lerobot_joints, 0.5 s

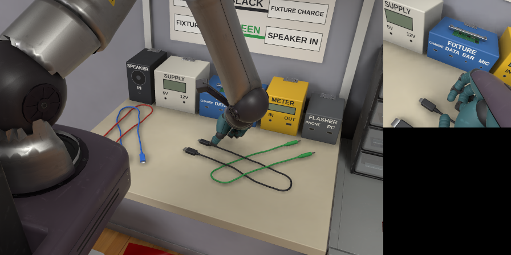R joints 21 61 -19 103 -72 -50 66, 511 -154 30, 3 39 -92, 100 -9 0, 12, tips 17 28 106, 17 66 108, 6 43 74, -10 40 66, -22 39 59. Torso joints 815. Base. Camera -256 -306 579, 80 23 -55, 28 -96 1
{"j1.pos": 20.6, "j2.pos": 61.4, "j3.pos": -18.6, "j4.pos": 103.4, "j5.pos": -71.5, "j6.pos": -49.5, "j7.pos": 66.4, "grip.pos": 12, "thumb_x.pos": 17.4, "thumb_y.pos": 28.0, "thumb_z.pos": 106.4, "index_x.pos": 17.3, "index_y.pos": 66.0, "index_z.pos": 108.1, "middle_x.pos": 6.0, "middle_y.pos": 43.3, "middle_z.pos": 74.3, "ring_x.pos": -10.2, "ring_y.pos": 40.0, "ring_z.pos": 65.9, "little_x.pos": -21.8, "little_y.pos": 39.3, "little_z.pos": 59.4, "t1.pos": 814.6, "forward.pos": 0.0, "left.pos": 0.0, "turn_left.pos": 0.0}

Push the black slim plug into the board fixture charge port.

{"j1.pos": 19.7, "j2.pos": 61.8, "j3.pos": -18.4, "j4.pos": 103.9, "j5.pos": -69.2, "j6.pos": -48.3, "j7.pos": 64.4, "grip.pos": 12, "thumb_x.pos": 17.3, "thumb_y.pos": 28.2, "thumb_z.pos": 106.4, "index_x.pos": 17.2, "index_y.pos": 65.7, "index_z.pos": 108.0, "middle_x.pos": 5.9, "middle_y.pos": 43.4, "middle_z.pos": 74.7, "ring_x.pos": -10.2, "ring_y.pos": 40.1, "ring_z.pos": 66.6, "little_x.pos": -21.3, "little_y.pos": 38.9, "little_z.pos": 59.7, "t1.pos": 814.6, "forward.pos": 0.0, "left.pos": 0.0, "turn_left.pos": 0.0}
